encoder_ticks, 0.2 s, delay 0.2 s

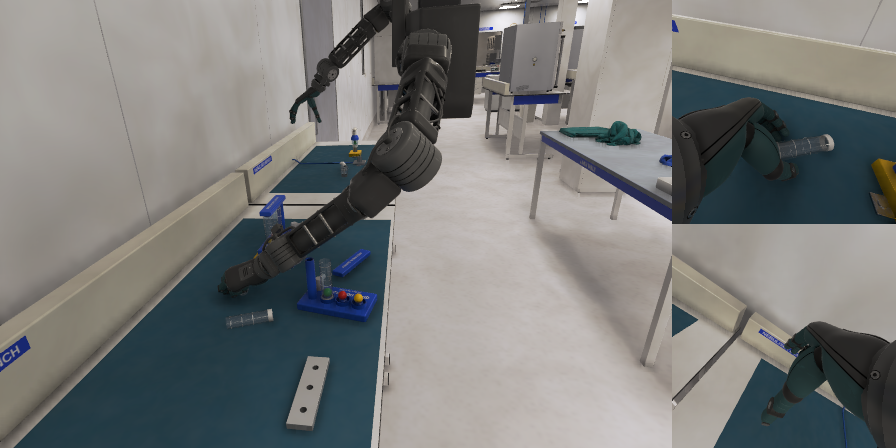R joints -17 131 -11 116 82 -16 51, 505 -427 327, 0 0 -100, 100 0 0, 96, tips 15 -12 123, 21 106 124, 4 106 125, -13 107 122. L joints 6 63 -46 83 -32 -3 150, 502 407 20, 30 -57 -76, -88 -47 0, 46, tips 15 -16 124, 23 -77 126, 6 -77 125, -10 -40 66. Torso joints 576. Base. Camera 77 1251 555, 18 -91 -38, -98 -17 -5
1856,3543,1921,3370,2984,1863,2623,96,15,-12,123,21,106,124,4,106,125,-13,107,122,2118,2764,1526,2994,1682,2018,3753,46,15,-16,124,23,-77,126,6,-77,125,-10,-40,66,576,0,0,2048

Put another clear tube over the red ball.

1857,3544,1921,3370,2985,1863,2622,96,15,-12,123,21,106,124,4,106,125,-13,107,122,2119,2765,1525,2995,1684,2017,3751,36,15,-21,124,23,-71,126,6,-72,125,-10,-40,66,576,0,0,2048
